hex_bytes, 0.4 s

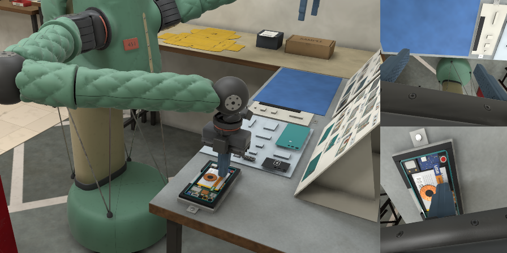R 102 559 831, 0 100 0, 89 0 -45, 0. L 435 284 1443, 0 100 0, -60 0 -80, 110. Camera 600, 2 46 89, 100 -3 0

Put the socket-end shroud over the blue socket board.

CBC7A46E38058027E3FEE7E97F37F7800800802000
